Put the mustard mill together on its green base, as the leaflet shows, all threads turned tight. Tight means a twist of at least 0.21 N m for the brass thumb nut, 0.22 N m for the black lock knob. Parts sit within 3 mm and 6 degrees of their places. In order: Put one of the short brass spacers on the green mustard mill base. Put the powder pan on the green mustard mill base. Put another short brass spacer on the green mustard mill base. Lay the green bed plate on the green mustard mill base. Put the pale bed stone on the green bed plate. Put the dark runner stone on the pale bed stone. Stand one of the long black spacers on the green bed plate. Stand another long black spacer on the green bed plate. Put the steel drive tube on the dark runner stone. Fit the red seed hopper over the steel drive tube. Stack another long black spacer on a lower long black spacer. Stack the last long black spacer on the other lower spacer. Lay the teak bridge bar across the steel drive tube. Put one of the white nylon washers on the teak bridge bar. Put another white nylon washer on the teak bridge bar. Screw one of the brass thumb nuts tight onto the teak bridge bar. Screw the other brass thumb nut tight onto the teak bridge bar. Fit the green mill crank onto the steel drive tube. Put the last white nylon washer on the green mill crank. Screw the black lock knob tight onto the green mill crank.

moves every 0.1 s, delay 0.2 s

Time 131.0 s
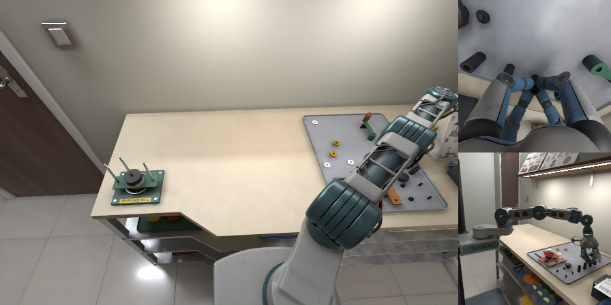C551 R677668397520597511526484595011t500485656i516500656m500516656r485500656e610600343 E497552

R489459499499496500500e495470495
R481466496499496501500e486456493
R467470494499495501500
R455475493499494500500
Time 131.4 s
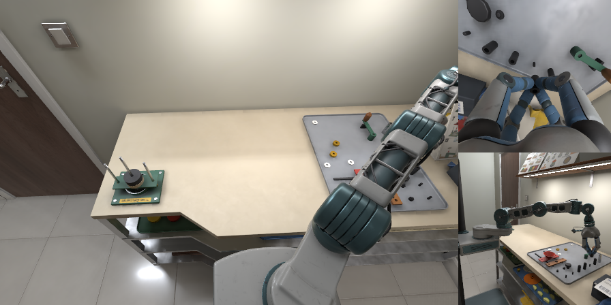C551 R675652397520597511522484596011t500485656i516500656m500516656r485500656e609592342 E497552

R446481491498493500500
R440487490498493501500
R437491489497492502500
R435493489497492502500
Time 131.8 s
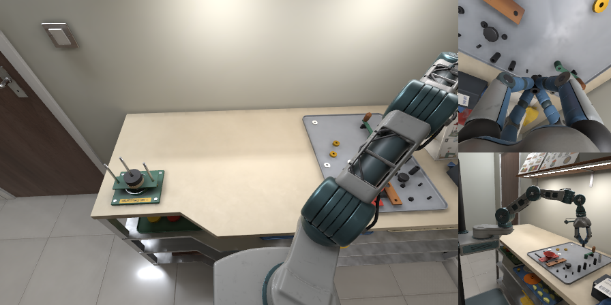C551 R658641395519597512514485598011t500485656i516500656m500516656r485500656e594569338 E497552

R435495489498492501500
R435495490498491501500
R435495490497491502500
R435495489497491502500
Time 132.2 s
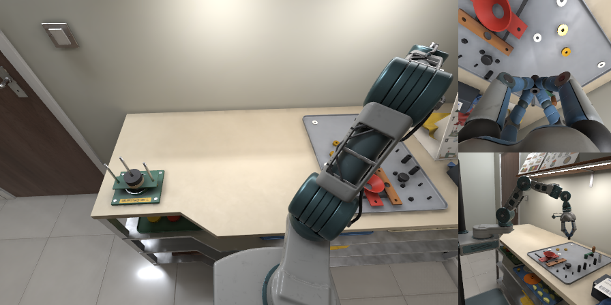C551 R631637390517598512502487599011t500485656i516500656m500515656r485500656e573555330 E497552

R436495489497491501500
R436494490497490501500
R436494490498490502500
R436495490498490502500
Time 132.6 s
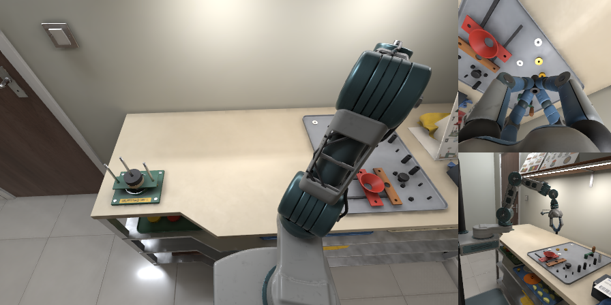C551 R603635385514598512489489599011t500485656i516500656m500515656r485500656e555548321 E497552

R436495490498490501500
R435494490498490501500
R436494490498490501500
R436494490498490501500
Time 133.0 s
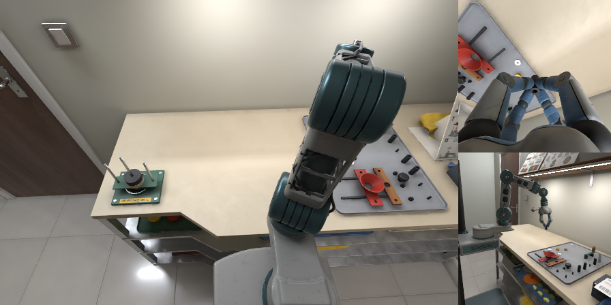C551 R575633381512599512474491596011t500485656i516500656m500515656r485500656e540546310 E497552

R436495490498490501500
R436494491498489502500
R436494490498489502500
R436494490499490501500
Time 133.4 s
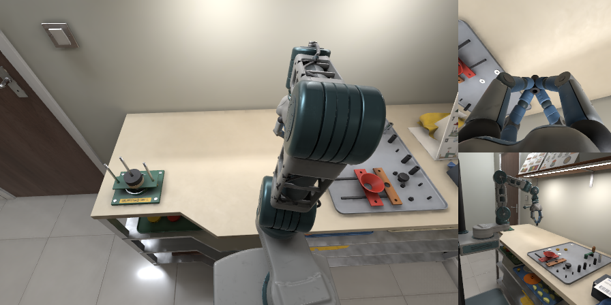C551 R547630376509599512460493591011t500485656i516500656m500515656r485500656e529546300 E497552

R436494490499490501500
R436494491499490501500
R437495491499490501500m501482490r516500492
R436495490499490501500
